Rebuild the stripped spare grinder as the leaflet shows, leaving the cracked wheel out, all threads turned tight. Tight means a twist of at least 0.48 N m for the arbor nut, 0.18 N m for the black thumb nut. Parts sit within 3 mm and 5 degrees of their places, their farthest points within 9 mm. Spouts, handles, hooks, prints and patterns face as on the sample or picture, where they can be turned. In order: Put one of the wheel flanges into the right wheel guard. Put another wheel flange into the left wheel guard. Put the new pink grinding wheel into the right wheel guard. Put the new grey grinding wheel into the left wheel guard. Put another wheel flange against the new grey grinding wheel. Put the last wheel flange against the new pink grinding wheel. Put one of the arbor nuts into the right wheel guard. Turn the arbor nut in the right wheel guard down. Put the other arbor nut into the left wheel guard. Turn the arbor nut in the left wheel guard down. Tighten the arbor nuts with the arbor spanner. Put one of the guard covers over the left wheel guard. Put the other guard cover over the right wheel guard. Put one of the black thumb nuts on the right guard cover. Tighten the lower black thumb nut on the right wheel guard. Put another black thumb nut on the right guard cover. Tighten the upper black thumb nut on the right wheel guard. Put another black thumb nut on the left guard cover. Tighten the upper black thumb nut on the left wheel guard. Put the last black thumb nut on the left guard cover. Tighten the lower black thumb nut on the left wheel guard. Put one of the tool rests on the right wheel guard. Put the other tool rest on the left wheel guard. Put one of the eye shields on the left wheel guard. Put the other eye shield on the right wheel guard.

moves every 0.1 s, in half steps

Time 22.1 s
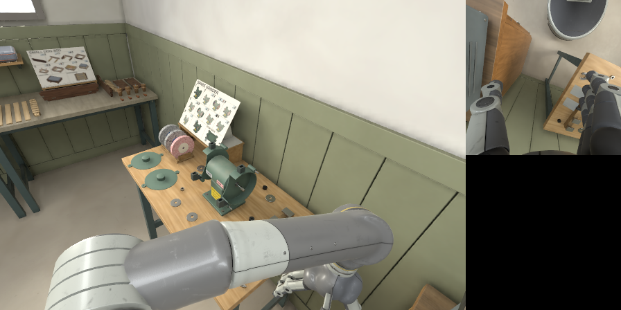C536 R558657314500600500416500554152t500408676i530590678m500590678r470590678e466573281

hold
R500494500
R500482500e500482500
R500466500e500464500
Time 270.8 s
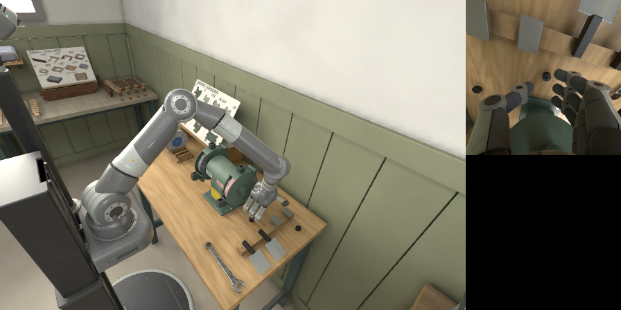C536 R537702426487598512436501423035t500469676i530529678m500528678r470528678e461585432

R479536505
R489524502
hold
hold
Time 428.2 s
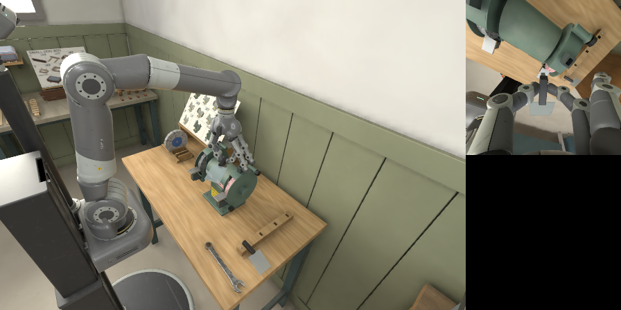C536 R498638437501599490591495458009t500482675i530603673m500515678r470598676e417551389

R459482593506536499500
R461486597506536499500
R462490600506534499500
R463492601507532500500
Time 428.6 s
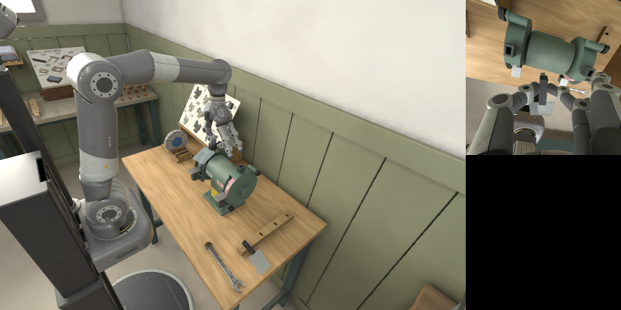C536 R489635459500600494576496435009t500482675i530603673m500515678r470598676e419552393

R464492600507530500500
R469496593507526500500
R478506570507520500500
R487512542506514502500
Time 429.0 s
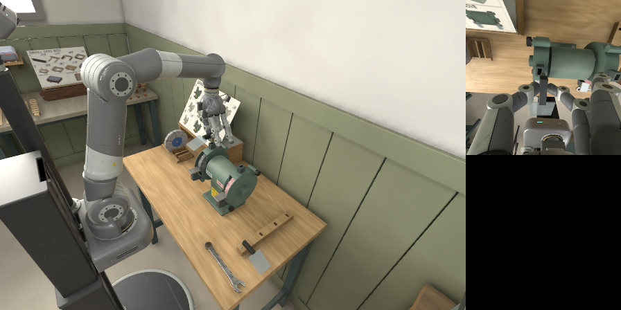C536 R483635477499600498563499422009t500482675i530603673m500515678r470598676e424553399

R496510517
R498504503
R498500499
hold
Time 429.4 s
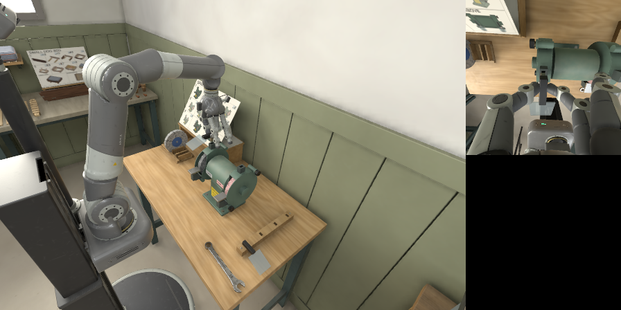C536 R482636478498600499562500421009t500482675i530603673m500515678r470598676e425554400

hold
R500502500497500498500
R500506500493500495500
R499510502
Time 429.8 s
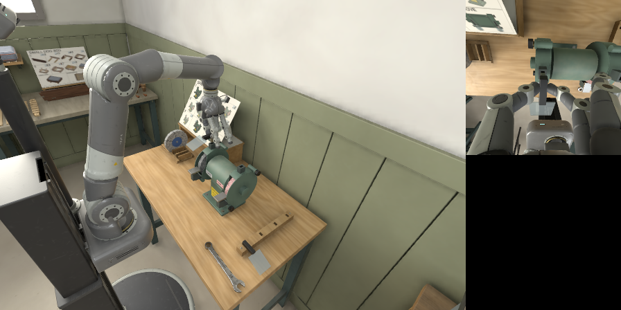C536 R482637478500600496562497422009t500482675i530603673m500515678r470598676e425554401

R500512500e507500497
R501512498e506500495
R501510498
R499508502
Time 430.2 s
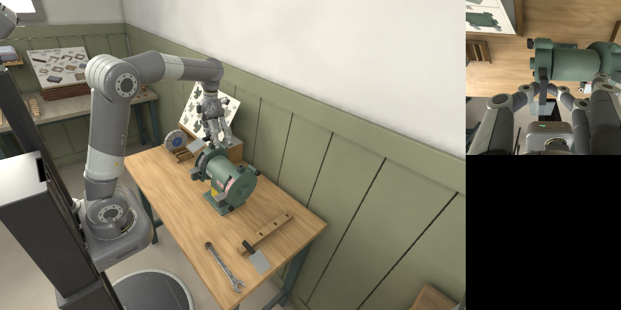C536 R482639478500600496562497422009t500482675i530603673m500515678r470598676e426554400

R500510500
R501508498
hold
hold
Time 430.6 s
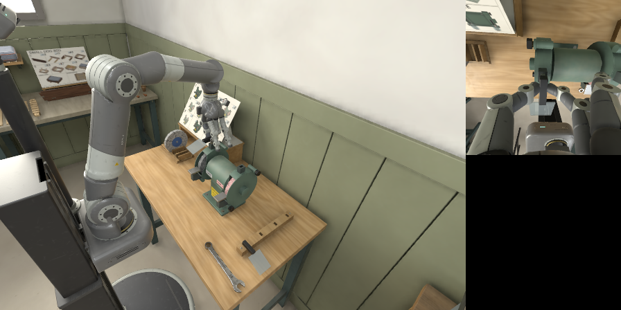C536 R482641478500600496562497422009t500482675i530603673m500515678r470598676e427554401

R500510500
R500520500
R500522500
R500516500
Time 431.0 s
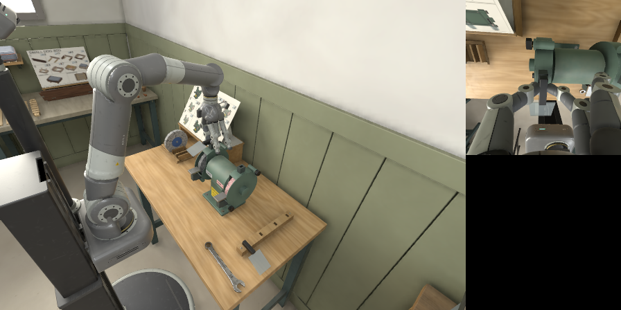C536 R482645478500600496562497422009t500482675i530603673m500515678r470598676e427554401

R501510498
hold
hold
Rt500509497i500503499m500485494
R501502498t500499500i500501500m500499500
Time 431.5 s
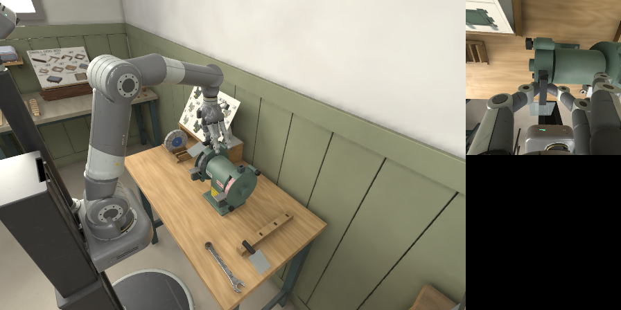C536 R482645478500600496562497422010t500482675i530604673m500516678r470598676e427554401

R501500498t500498500m500501500
Rt500497500m500503500
R500500500t500497500m500504500
R500496500t500495500i500506496m500506500r500508496
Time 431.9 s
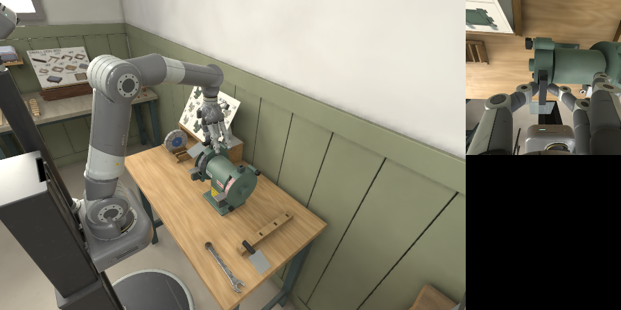C536 R482645478500600496562497422017t500479676i530603674m500519678r470598676e427554401

R500482500t500495500i500508495r500515491
R500470500i500515489r500518488
R500478500t500498500i500511492
R500492500i500514489m500501500r500511492
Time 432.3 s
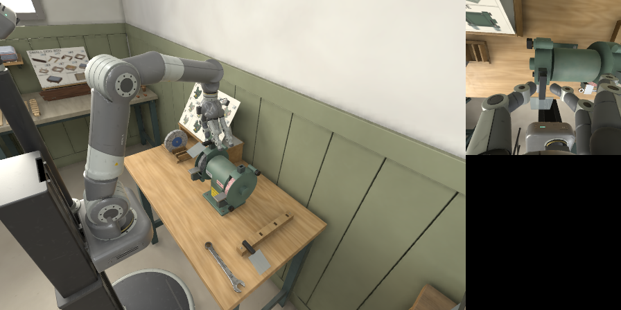C536 R482640478500600496562497422025t500474676i530612668m500523678r470616664e427554401

Ri500513490r500509492
Rr500507494
R500498497i500507493r500505496
R500490490498496499500
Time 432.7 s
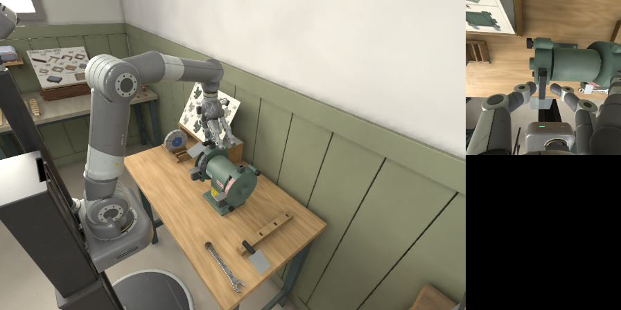C536 R482640477500600496562497422026t500474676i530623658m500523678r470624657e426554400

R502482477498492499500i500502498
R511484446498484499500
R521490417497476498500
R529494403495470497500
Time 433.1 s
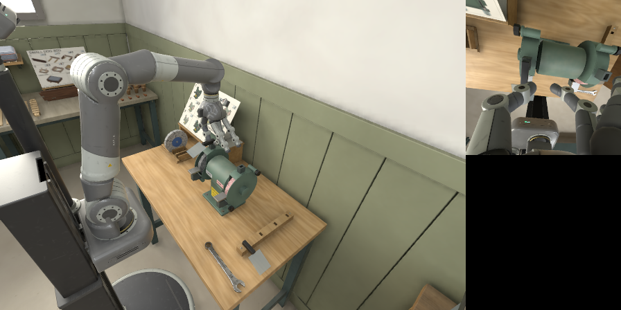C536 R486637464503600495573494432026t500474676i530625657m500523678r470625657e421552395

R531496400494468498500
R534502399494466498500
R535510402494464501500
R534520409494464501500
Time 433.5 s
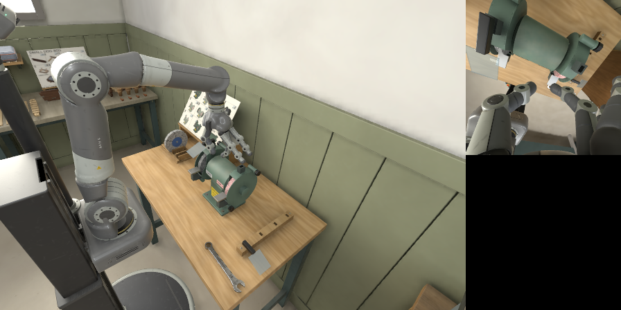C536 R493638442505600493589492454026t500474676i530625657m500523678r470625657e413551389

R536532418494464501500
R535540422494462501500
R536546428497462500500
R536552432499464502500
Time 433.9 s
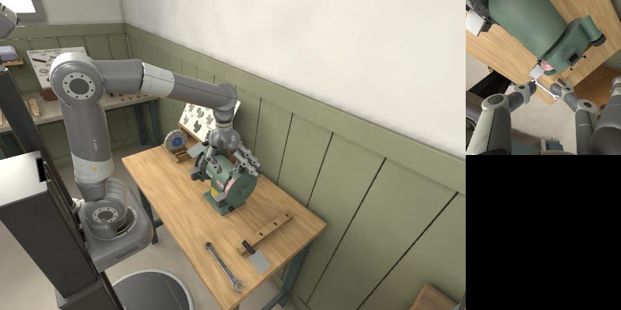C536 R501648425506599492598492482026t500474676i530625657m500524678r470625657e413550387

R535556436498464503500
R534562441498464503500
R534564445500464503500
R534568445500464503500
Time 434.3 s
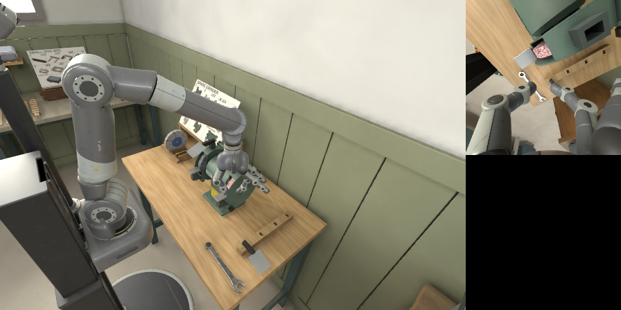C536 R509662412505600493599496510026t500474676i530625657m500524678r470625657e419551387

R534568448502464504500
R536572449502464504500
R537576448502464504500
R536580445505464503500
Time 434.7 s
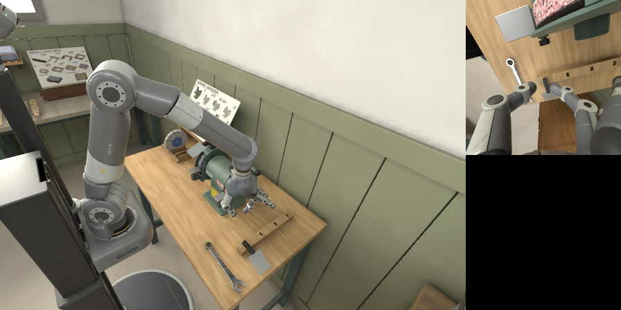C536 R516679401502600496593499537026t500474676i530625657m500524678r470625657e432554388

R539580444507466505500
R539580444507468505500e579530475
R537578448506470502500
R525564461504478501500
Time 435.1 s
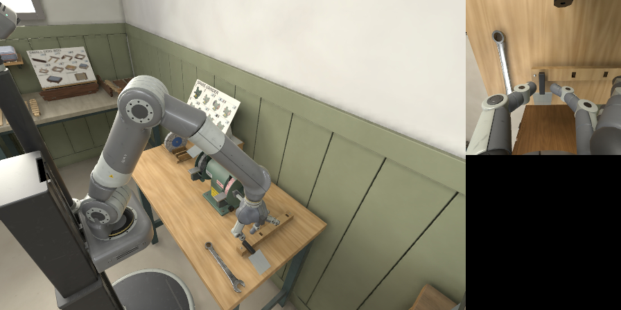C536 R525696389499600501581500558026t500474676i530625657m500524678r470625657e450561383

R512548479503486500500
R505524493
R501506498500498500500
hold
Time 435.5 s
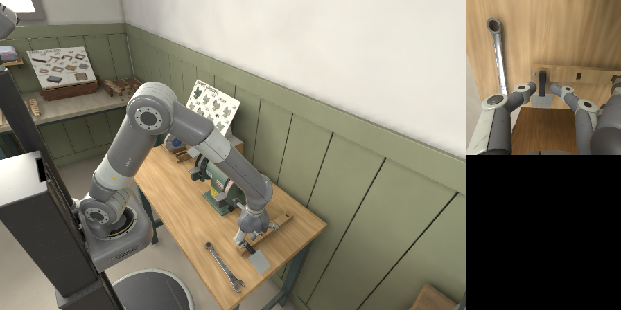C536 R526701387498600502578500562026t500474676i530625657m500524678r470625657e455564381

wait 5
R499500502
hold
hold
hold
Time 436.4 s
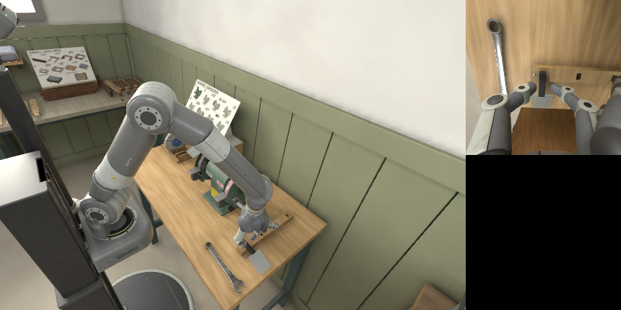C536 R525701387498600502579500562026t500474676i530625657m500524678r470625657e455564381

R499514502
R496528502
R497534500502500501500
R498528499
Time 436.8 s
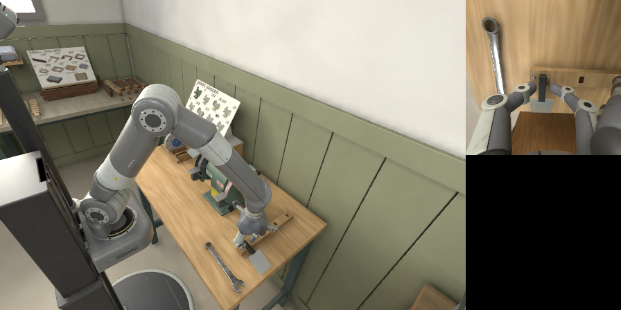C536 R525706388498600503579500562026t500474676i530625657m500524678r470625657e458565381

R500516500
hold
hold
hold
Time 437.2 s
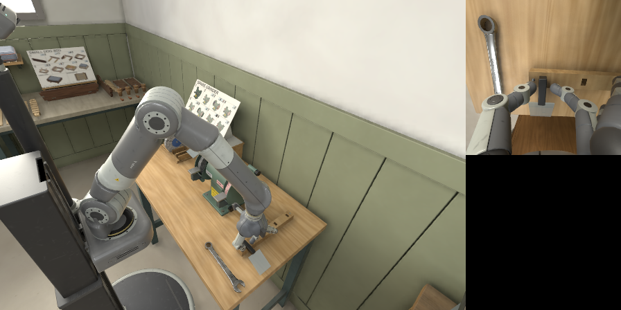C536 R525708388498600503579500562026t500474676i530625657m500524678r470625657e459566381

Rt500504500m500496500
Rt500505500m500495500
Rm500495500
Rt500505500m500495500
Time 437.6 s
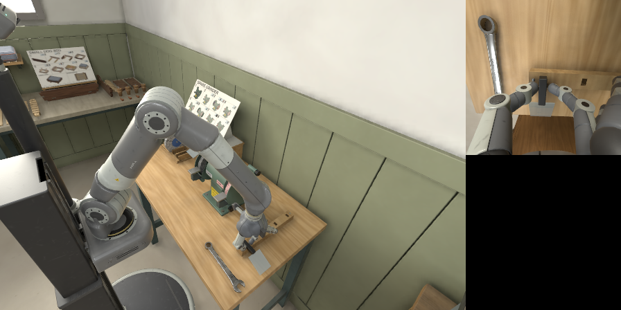C536 R525708388498600503579500562017t500478676i530625657m500519678r470625657e459566381

Rt500505500m500495500
Rt500502500m500495500
Rm500499500
Rt500507497i500497503m500489495r500498501
Rt500514494i500493506m500479490r500495504
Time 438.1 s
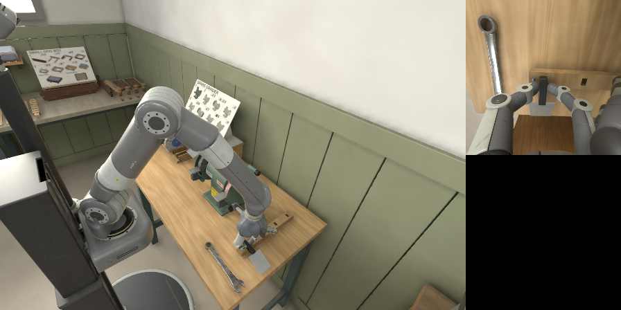C536 R525708388498600503579500562013t500480676i530624657m500516678r470624658e459566381

Rt500519491i500493506m500472485r500493506
Ri500492506m500473487r500492506
Ri500492506r500492506
Ri500492506r500492506
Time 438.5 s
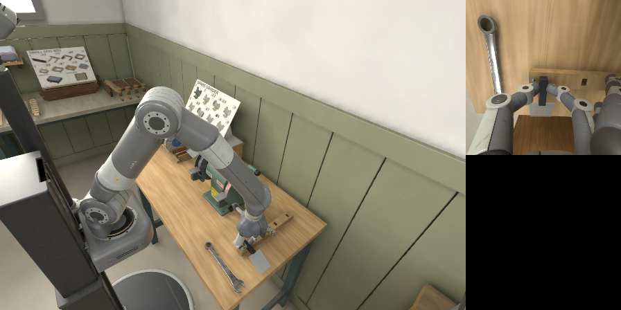C536 R525708388498600503579500562010t500482675i530615664m500515677r470615665e459566381

Ri500492505r500492505
Ri500492505r500492505
R500496500i500492505r500492505
R500482500i500492505r500492505
